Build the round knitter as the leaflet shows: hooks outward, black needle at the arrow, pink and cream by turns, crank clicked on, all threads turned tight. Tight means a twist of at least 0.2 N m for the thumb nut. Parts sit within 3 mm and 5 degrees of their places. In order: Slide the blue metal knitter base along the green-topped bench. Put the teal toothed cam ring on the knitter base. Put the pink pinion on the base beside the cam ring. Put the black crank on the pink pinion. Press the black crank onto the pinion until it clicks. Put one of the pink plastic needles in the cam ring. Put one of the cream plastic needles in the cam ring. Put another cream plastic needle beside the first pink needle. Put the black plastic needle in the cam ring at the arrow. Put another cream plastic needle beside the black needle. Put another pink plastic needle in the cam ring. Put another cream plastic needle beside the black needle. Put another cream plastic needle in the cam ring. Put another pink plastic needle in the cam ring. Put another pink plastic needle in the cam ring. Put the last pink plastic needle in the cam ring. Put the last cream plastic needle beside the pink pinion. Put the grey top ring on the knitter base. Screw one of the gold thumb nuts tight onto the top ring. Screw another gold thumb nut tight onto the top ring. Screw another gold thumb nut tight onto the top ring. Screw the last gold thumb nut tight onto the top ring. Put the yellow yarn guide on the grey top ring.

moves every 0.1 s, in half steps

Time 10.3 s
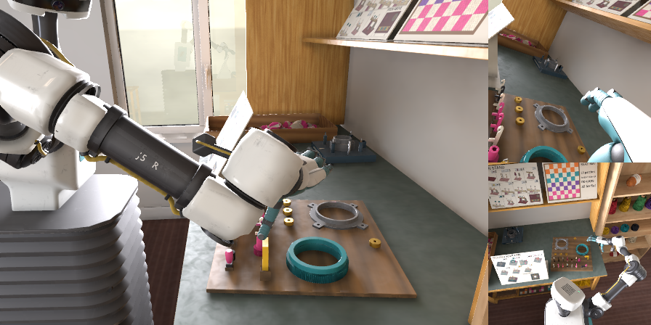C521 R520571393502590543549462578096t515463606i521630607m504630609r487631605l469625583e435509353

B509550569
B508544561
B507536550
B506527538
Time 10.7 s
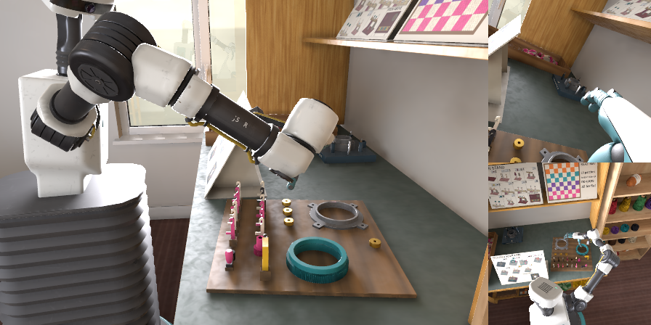C521 R531571437494590542534462586096t515463606i521630607m504630609r487631605l469625583e455510383

B504516523
B503507511
B505506511
B511510521
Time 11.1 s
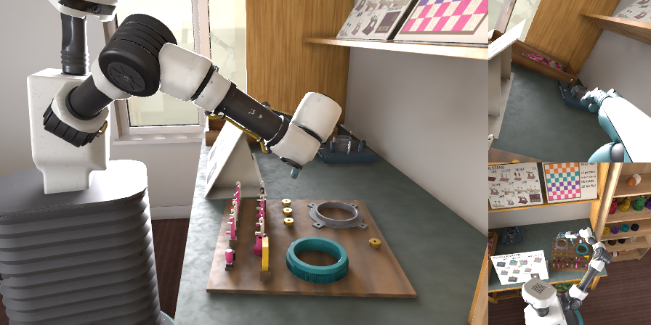C521 R533571449492590542530462587096t515463606i521630607m504630609r487631605l469625583e460510393

B519518536
B526526549
B531533560
R501496506500500500500 B536538570
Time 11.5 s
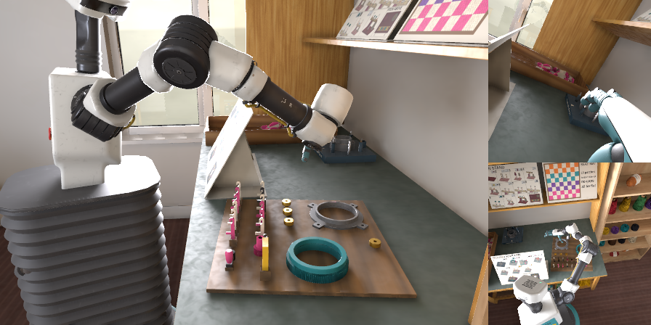C521 R543571482487590541518461590096t515463606i521630607m504630609r487631605l469625583e478509417

B538540575
R497496497 B539542579
B539542578
B537540574
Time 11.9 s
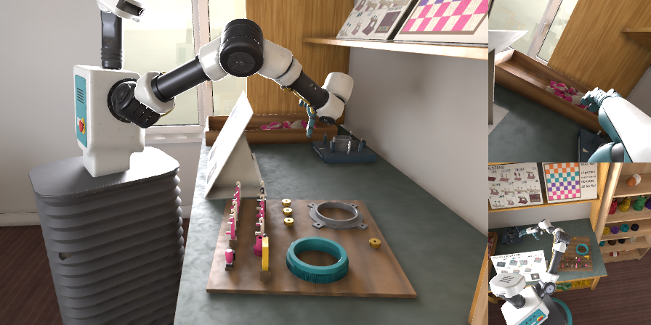C521 R549571539478590537498461592096t515463606i521630607m504630609r487631605l469625583e500509460

B534536568
B530531559
B525525549
B518518536
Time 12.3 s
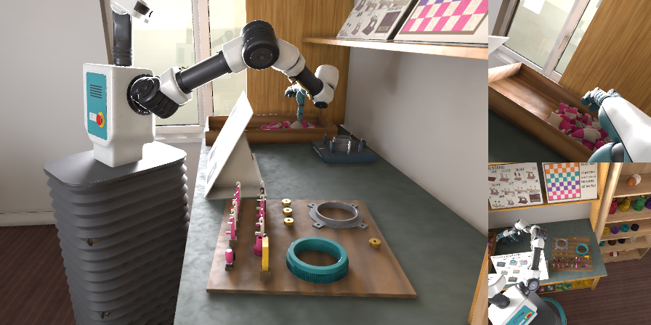C521 R545571584472590533482461590096t515463606i521630607m504630609r487631605l469625583e510509496

B511511522
hold
hold
hold
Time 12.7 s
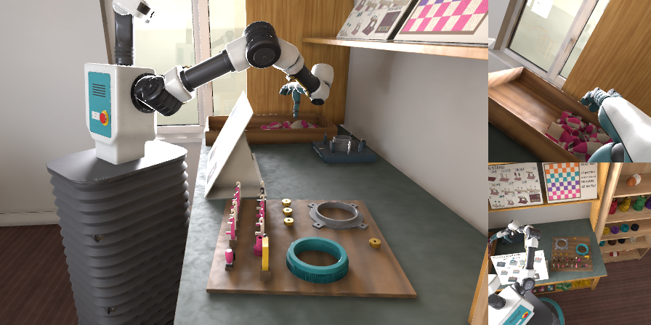C521 R543571593471590532478461590096t515463606i521630607m504630609r487631605l469625583e511510505

hold
hold
hold
R496496500
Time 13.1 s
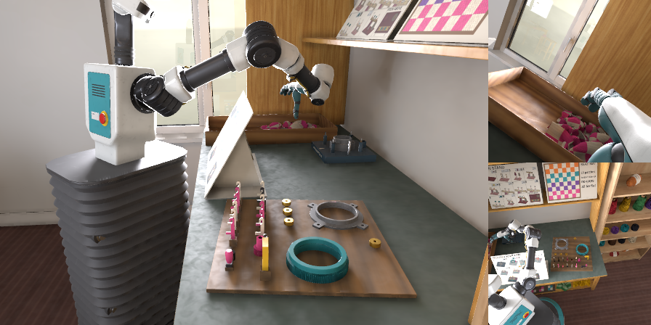C521 R543571593471590532478461590096t515463606i521630607m504630609r487631605l469625583e511509506

hold
hold
hold
hold
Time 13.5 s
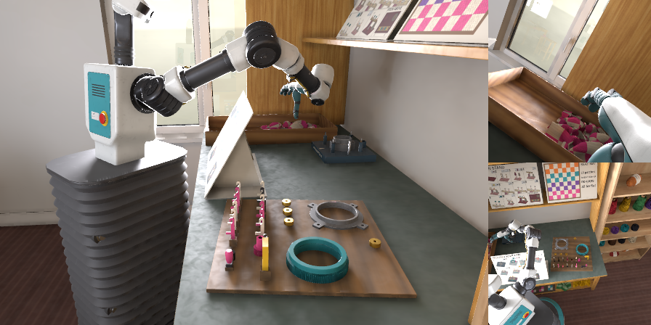C521 R543571593471590532479461590096t515463606i521630607m504630609r487631605l469625583e511509505

R520504494494510496500t500506506i500491508m500490508r500490508l502492509
R546514487488522490500t500512510i500488510m500488510r500487510l503490511
R574524479482536486500i500488510m500488510r500487510l502490511
R590528476480544486500t500509506i500487509m500488508r500488508l501489509
